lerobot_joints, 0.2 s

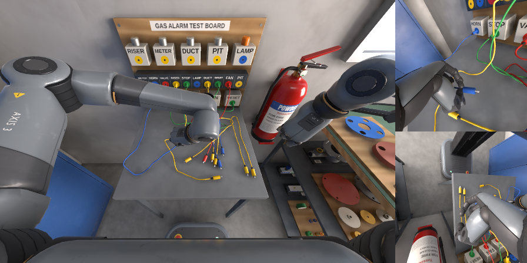R joints 80 120 -76 130 -69 69 69, 407 -308 954, 63 -29 -72, -44 63 -64, 6, tips 17 30 108, 25 63 109, 6 44 75, -13 40 67. L joints 94 41 -91 108 -109 101 -15, 462 51 824, 24 -11 -97, -28 -96 4, 0, tips 16 -37 107, 24 -52 109, 6 -45 63, -13 -42 56. Torso joints 529. Base. Head 0 50. Camera 127 -1 1280, 65 0 -76, 0 -100 0
{"right_j1.pos": 80.4, "right_j2.pos": 120.3, "right_j3.pos": -75.6, "right_j4.pos": 130.3, "right_j5.pos": -68.5, "right_j6.pos": 68.5, "right_j7.pos": 69.3, "right_grip.pos": 7, "right_thumb_x.pos": 17.2, "right_thumb_y.pos": 30.3, "right_thumb_z.pos": 107.7, "right_index_x.pos": 25.4, "right_index_y.pos": 62.5, "right_index_z.pos": 109.2, "right_middle_x.pos": 5.6, "right_middle_y.pos": 44.0, "right_middle_z.pos": 74.8, "right_ring_x.pos": -13.1, "right_ring_y.pos": 40.0, "right_ring_z.pos": 66.8, "left_j1.pos": 94.0, "left_j2.pos": 40.7, "left_j3.pos": -91.2, "left_j4.pos": 108.3, "left_j5.pos": -109.0, "left_j6.pos": 100.9, "left_j7.pos": -14.7, "left_grip.pos": 0, "left_thumb_x.pos": 15.8, "left_thumb_y.pos": -37.1, "left_thumb_z.pos": 106.6, "left_index_x.pos": 24.3, "left_index_y.pos": -51.5, "left_index_z.pos": 108.6, "left_middle_x.pos": 5.6, "left_middle_y.pos": -45.0, "left_middle_z.pos": 63.2, "left_ring_x.pos": -13.5, "left_ring_y.pos": -42.2, "left_ring_z.pos": 56.5, "t1.pos": 529.4, "forward.pos": 0.0, "left.pos": 0.0, "turn_left.pos": 0.0, "pan.pos": -0.1, "tilt.pos": 49.8}

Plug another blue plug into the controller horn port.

{"right_j1.pos": 80.4, "right_j2.pos": 120.1, "right_j3.pos": -75.5, "right_j4.pos": 130.2, "right_j5.pos": -68.6, "right_j6.pos": 68.6, "right_j7.pos": 69.4, "right_grip.pos": 7, "right_thumb_x.pos": 17.2, "right_thumb_y.pos": 30.4, "right_thumb_z.pos": 107.8, "right_index_x.pos": 25.4, "right_index_y.pos": 63.2, "right_index_z.pos": 108.6, "right_middle_x.pos": 5.6, "right_middle_y.pos": 43.8, "right_middle_z.pos": 74.5, "right_ring_x.pos": -13.2, "right_ring_y.pos": 40.0, "right_ring_z.pos": 66.5, "left_j1.pos": 92.6, "left_j2.pos": 48.8, "left_j3.pos": -86.7, "left_j4.pos": 106.0, "left_j5.pos": -101.7, "left_j6.pos": 98.9, "left_j7.pos": -17.9, "left_grip.pos": 0, "left_thumb_x.pos": 18.7, "left_thumb_y.pos": -42.8, "left_thumb_z.pos": 104.2, "left_index_x.pos": 24.3, "left_index_y.pos": -45.2, "left_index_z.pos": 104.3, "left_middle_x.pos": 5.6, "left_middle_y.pos": -45.0, "left_middle_z.pos": 63.1, "left_ring_x.pos": -13.3, "left_ring_y.pos": -41.8, "left_ring_z.pos": 56.7, "t1.pos": 529.4, "forward.pos": 0.0, "left.pos": 0.0, "turn_left.pos": 0.0, "pan.pos": -0.1, "tilt.pos": 49.8}
